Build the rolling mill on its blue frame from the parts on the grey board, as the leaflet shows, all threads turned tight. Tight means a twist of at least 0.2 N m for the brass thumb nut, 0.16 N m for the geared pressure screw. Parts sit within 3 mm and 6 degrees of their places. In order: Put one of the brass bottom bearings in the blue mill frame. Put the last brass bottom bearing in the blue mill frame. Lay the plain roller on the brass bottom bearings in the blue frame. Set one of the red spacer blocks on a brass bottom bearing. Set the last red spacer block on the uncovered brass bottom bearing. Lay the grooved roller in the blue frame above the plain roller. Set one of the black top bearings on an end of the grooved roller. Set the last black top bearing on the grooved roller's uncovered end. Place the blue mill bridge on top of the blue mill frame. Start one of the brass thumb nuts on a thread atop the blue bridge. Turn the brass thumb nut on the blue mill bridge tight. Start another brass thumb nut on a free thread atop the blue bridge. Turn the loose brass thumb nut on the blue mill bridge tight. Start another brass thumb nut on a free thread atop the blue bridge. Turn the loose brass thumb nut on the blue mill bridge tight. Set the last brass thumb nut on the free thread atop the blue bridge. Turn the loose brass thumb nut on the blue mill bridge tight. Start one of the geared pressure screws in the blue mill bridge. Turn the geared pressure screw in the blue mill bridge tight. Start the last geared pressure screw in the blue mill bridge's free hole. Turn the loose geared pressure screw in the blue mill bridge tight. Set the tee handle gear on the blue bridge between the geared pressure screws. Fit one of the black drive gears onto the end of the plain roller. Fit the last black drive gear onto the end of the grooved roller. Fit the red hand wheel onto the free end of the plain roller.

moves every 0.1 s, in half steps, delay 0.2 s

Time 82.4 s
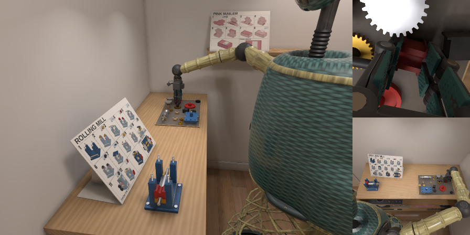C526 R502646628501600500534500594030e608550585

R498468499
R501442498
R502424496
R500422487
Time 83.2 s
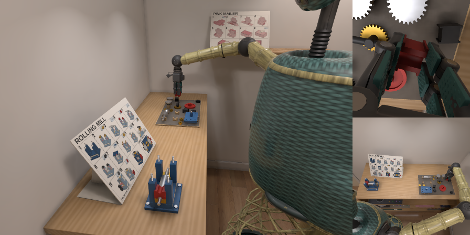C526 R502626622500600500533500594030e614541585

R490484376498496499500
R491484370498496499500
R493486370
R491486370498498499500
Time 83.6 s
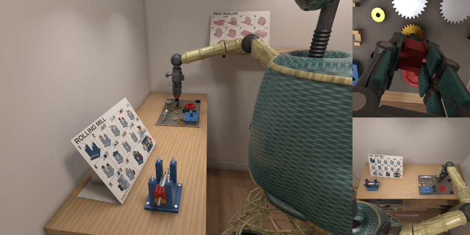C526 R500623600500600501531499595030e617536584

R490484371498496499500
R488484371497496501500
R489486369497496501500e476482491
R491486370498496499500e468482489
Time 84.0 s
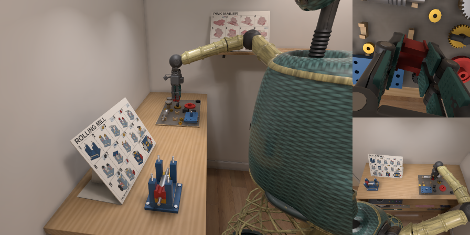C526 R499620572500600501529499596030e614530581

R491486370498496499500
R491486370498496499500
R489486369498496499500
R488486371
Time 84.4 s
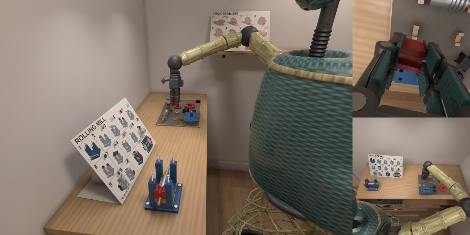C526 R497616540500600501526499597030e606524578

R490486371498496499500
R490486371e437480470
R491488370499496502500e433478464
R491488370e427474457
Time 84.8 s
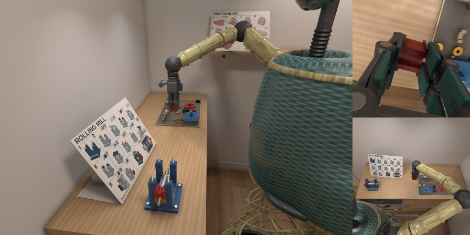C526 R495614512501600501523499597030e592518571

R489486369498496499500
R489488369
R490490371498496499500
R490488371497496501500
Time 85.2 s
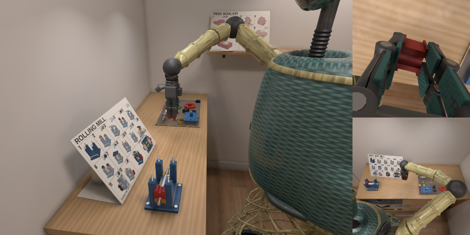C526 R493611483500600501521499598030e576511560

R491488370497496501500
R491488370
R491488370500496500500e424484422
R490486371500496500500
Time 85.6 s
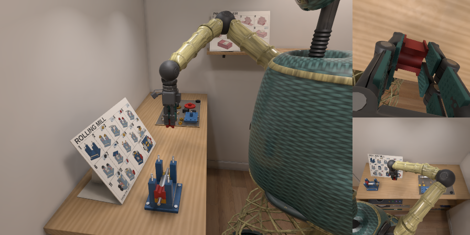C526 R492609455500600500518500598030e559506544

R490486371497496501500
R490488371
R492488377499498502500
R493490393500498500500
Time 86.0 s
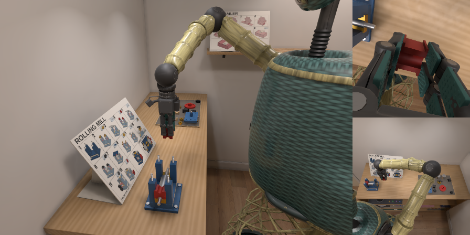C526 R490606427500600500515500599030e543502525

R494496415
R496506447
R497510474
R500508491
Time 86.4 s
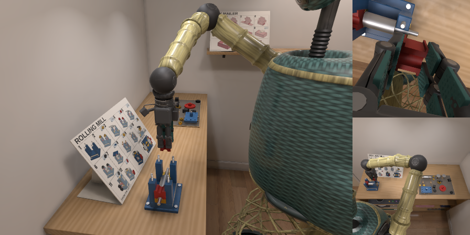C526 R489605409500600501514499599030e534501509

hold
hold
hold
hold
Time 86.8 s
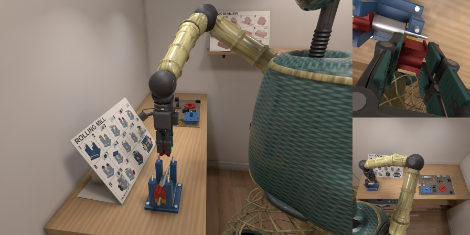C526 R489606407500600500514500599030e534502508

hold
hold
R499500502
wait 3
R503510499
R503522499
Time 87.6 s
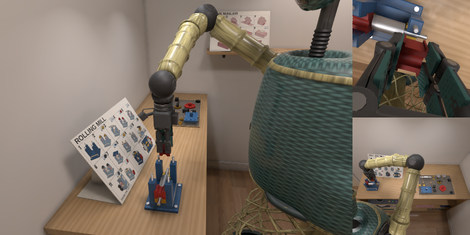C526 R488607407500600500514500599030e534502508

R500534500500498500500
R500540500
R500534500
R500524500
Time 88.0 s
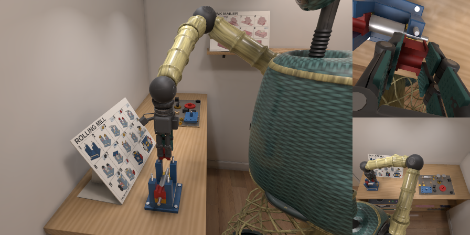C526 R489613407500600500514500599030e531505508

R500520500
R500526500
R500540500
R500550500
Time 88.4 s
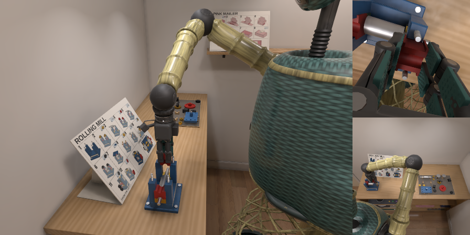C526 R489619407500600500514500599030e529507507

R500552500
R500546500
R500532500
R500516500
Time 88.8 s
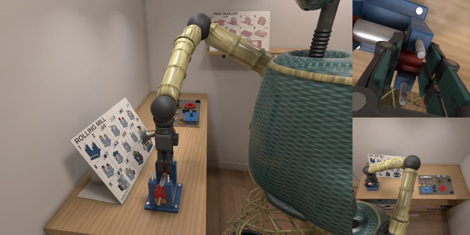C526 R489630407500600500513500599030e526512505

R500506500
R500502500
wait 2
R500502500500500500511
hold
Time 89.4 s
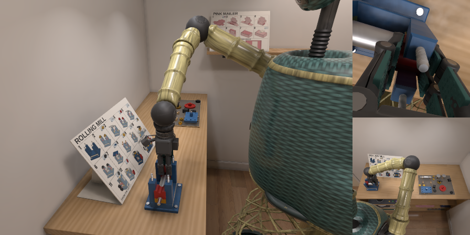C526 R489632407500600500514500599030e525513504

hold
hold
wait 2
R500486500
R500470500
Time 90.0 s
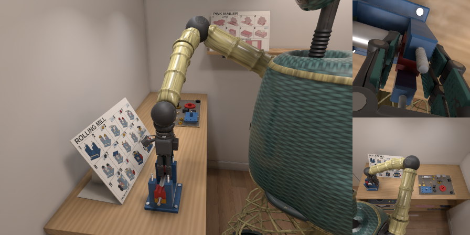C526 R489632407500600500514500599042e525513504

R500444500
R502422501
R502412501
R500416504500500500508
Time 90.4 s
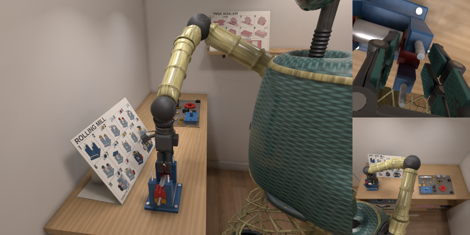C526 R489621407500600500514500599042e529508507

R499442522500498500500
R498472541501494498500
R495496571501484498500
R495512595500476500500
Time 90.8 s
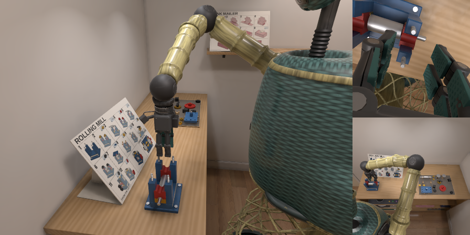C526 R489608410500600500512500599050e535503512

R495518613500470500500e540538598
R495520619500466500500e546544599
R493520623500464500500
R496520622500462500500
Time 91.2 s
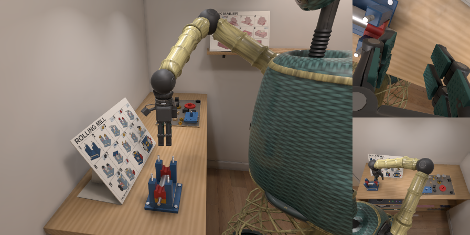C526 R487610432500600500493500600050e544510533

R496518622502462501500
R494518621503462499500
R491518622503462499500
R494520621502464501500
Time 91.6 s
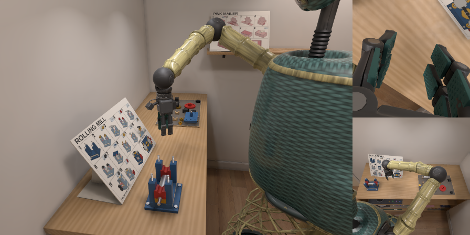C526 R486615462500600500461500592050e557518551

R494518621502464501500
R494518621500462500500
R494520621500462500500e560540551
R494520621502462501500e558538545
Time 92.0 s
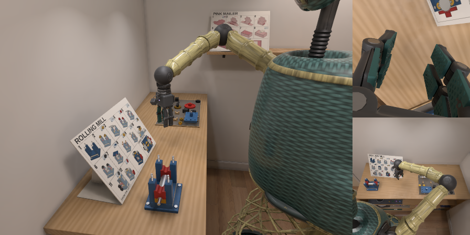C526 R484620489500600499437501577050e572526565

R494518621502464501500e555536539
R494518621502464501500
R494518621503462499500
R494518621503462499500
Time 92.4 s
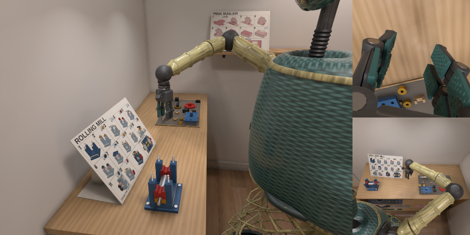C526 R483624517500600499417500556050e584535574

R492518620502462501500
R492518620502464501500
R495518619502464501500
R494518615502468501500
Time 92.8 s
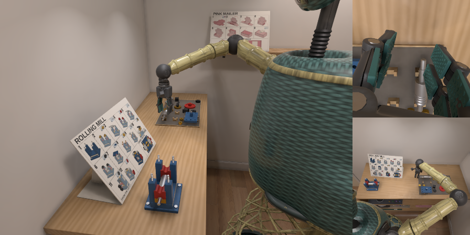C526 R481628540500600499406500534050e593541579

R493516599502478501500
R494516574502490501500
R496518542502496501500e505518504
R497518516e501514503
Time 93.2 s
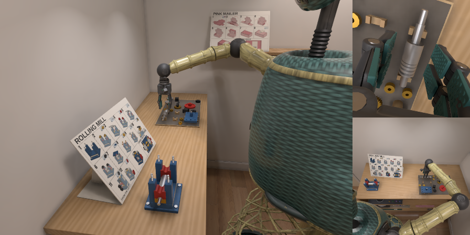C526 R480632564500600499401500514050e596546581

R498512504e497508501
hold
hold
hold
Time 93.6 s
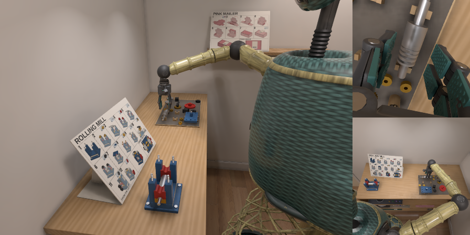C526 R480635568500600500401500513050e596548582

hold
hold
hold
R499498497
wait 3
R500512500500500500496
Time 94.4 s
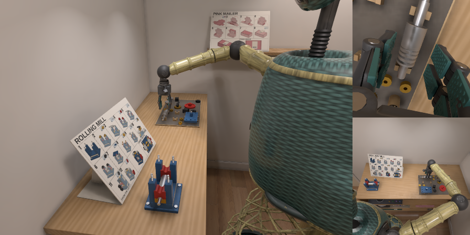C526 R480635568500600500401500513050e596548582

R500528500
R500548500500502500500
R500556500
R500548500
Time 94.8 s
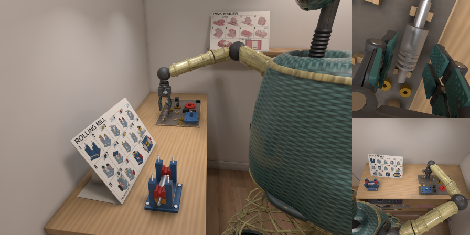C526 R480641568500600500401500514046e595550582

R498530499
R501512498
R501502498
hold
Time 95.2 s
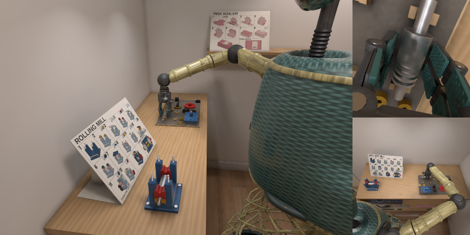C526 R480648568500600500401500514046e594553582

R498498499500500500477
hold
R501500498
hold
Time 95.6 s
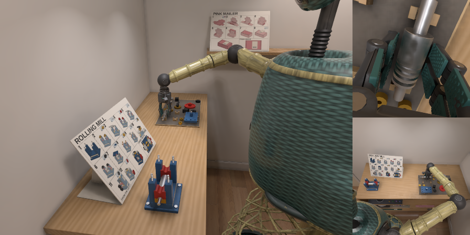C526 R480648568500600500401500514033e594553582

hold
hold
R498486499
R499470497
R500438496
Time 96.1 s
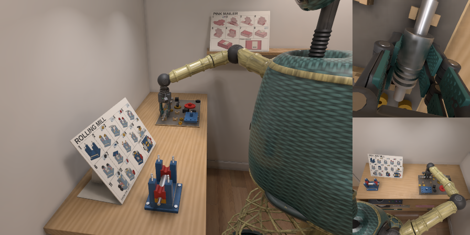C526 R480648568500600500401500514033e594553582

R501414489
R500420476
R500444458
R501466432e494484495
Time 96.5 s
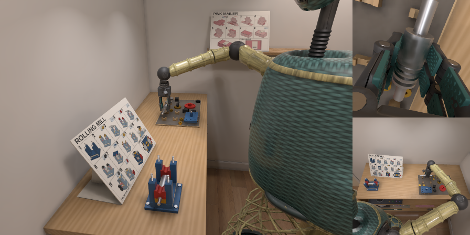C526 R480634566500600500401500514033e596546581

R503476409
R505478387
R504476376
R504478374
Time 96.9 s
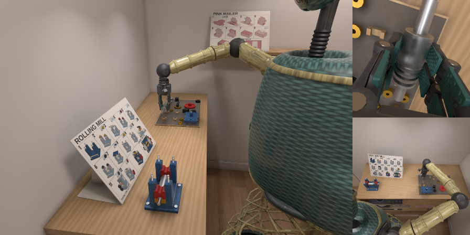C526 R481628544500600500401500514033e593542580

R504478374
R504478374e454480476
R505476372e450484474
R503476371
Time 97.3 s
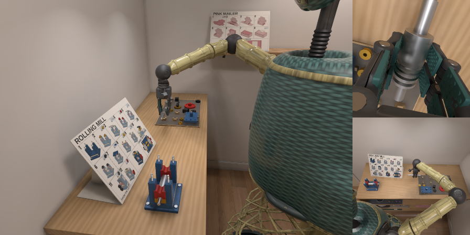C526 R482625520500600500401500514033e585537575

R503476371
R504476374
R504476374
R504478374
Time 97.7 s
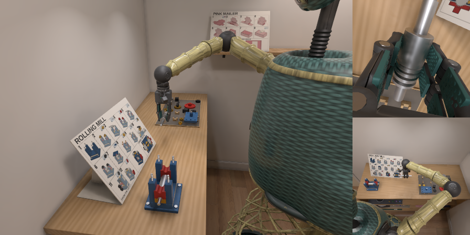C526 R483620488500600501401500514033e572531567

R504476374
R503476373e431480441
R504476374
R504476374
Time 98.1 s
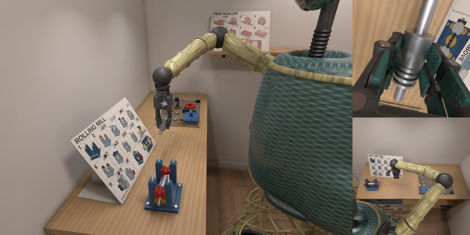C526 R484616464500600501401500514033e557525554

R504474374
R505472372
R504474374
R504478374
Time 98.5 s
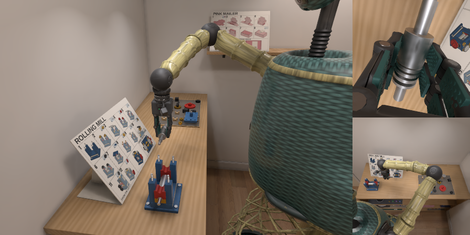C526 R485610432500600501401500514033e542520537

R504484376
R504488380
R503494391
R503502415
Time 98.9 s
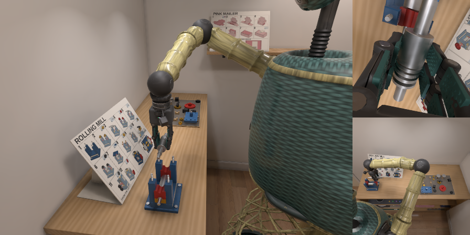C526 R486608409500600501401500514033e529516516

R501514441
R498540466
R499562484
R501556494
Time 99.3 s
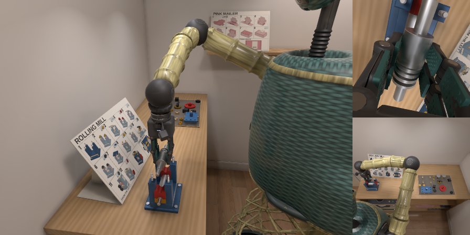C526 R487613394500600500401500514033e522518503

R500534500
R499512502
hold
R500496500
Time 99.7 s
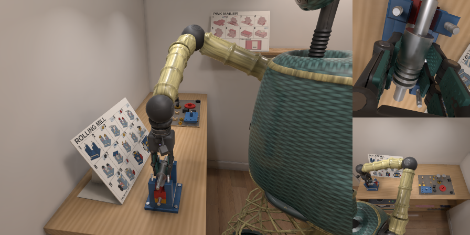C526 R487622393500600500401500514033e520522502

hold
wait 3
R502496501
R504496502
hold
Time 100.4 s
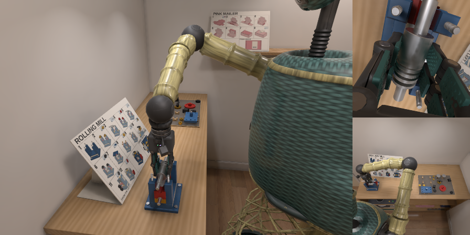C526 R487622393500600500401500514033e520522502

hold
hold
R500506500
R499514502
R500516500
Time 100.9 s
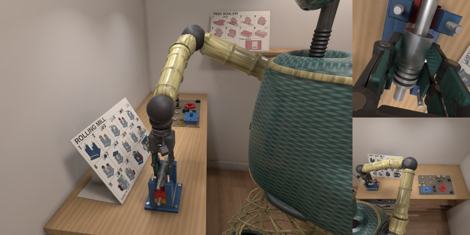C526 R487623394500600500401500514033e520523502

R500514500
R501512498
R501510498
R500510500
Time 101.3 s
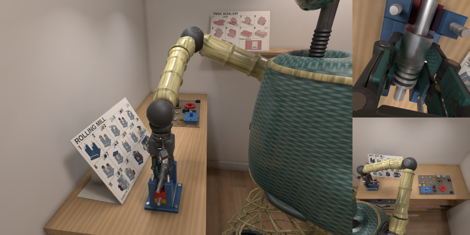C526 R487627394500600500401500514033e519525501

R500512500
R502510501
R502506501
R500502500
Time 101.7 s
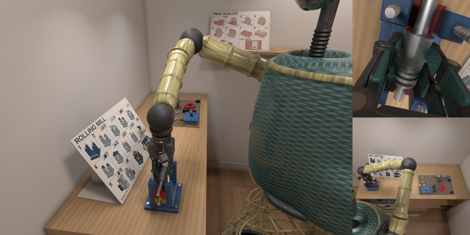C526 R487631394500600500401500514033e518527501

R500498500
hold
hold
R500500500500500500511
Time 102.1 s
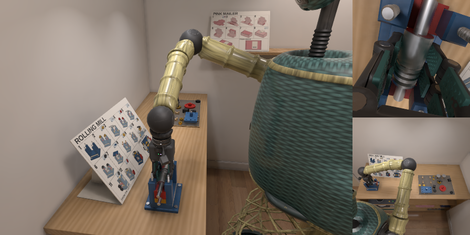C526 R487631394500600500401500514033e518527501

hold
hold
hold
hold
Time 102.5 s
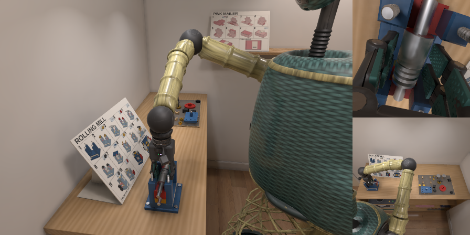C526 R487631394500600500401500514044e518527501

hold
R502486501
R502470501
R500444500
R501422498
R502412501
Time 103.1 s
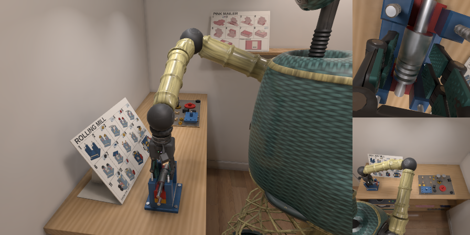C526 R487624394500600500401500514044e519524502

R500420509501500498503
R502448529
R504476553
R505496584
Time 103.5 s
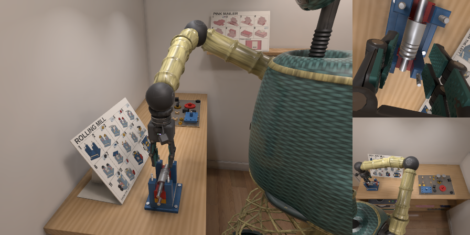C526 R487608397500600500401500514047e524516506

R505506606
R507510621500498500500
R508508623
R507508625500498500500e566520600
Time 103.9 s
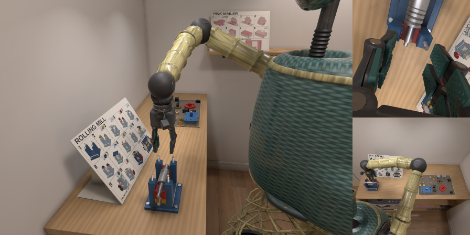C526 R488609419500600500401500514047e534517525

R507510625
R508510623501498498500
R507510625
R505510624502498501500
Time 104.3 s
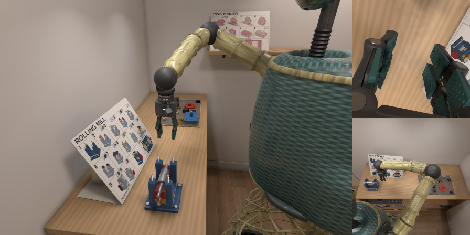C526 R490611446500600499401500512047e550521546

R505510624502498501500
R507510625
R508510623503498499500e583526563
R508510623
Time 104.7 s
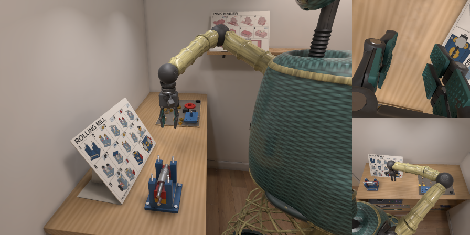C526 R491613474500600499401500511047e568525563

R505510624500498500500
R505512624500498500500
R508512623503498499500
R505512624503498499500
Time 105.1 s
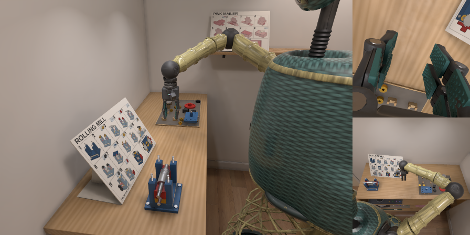C526 R492615498500600499400500509047e586531574

R505512624502498501500e566526529
R506512622502498501500e562530527
R508514623
R506514622502498501500
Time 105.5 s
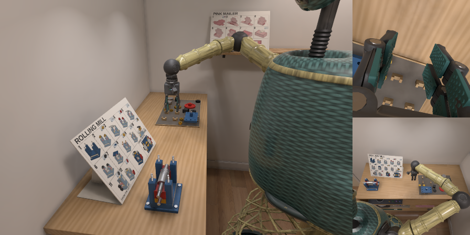C526 R494618526500600499400500508047e601537581

R506514622
R506512622503498499500
R504514622
R504514623500498500500
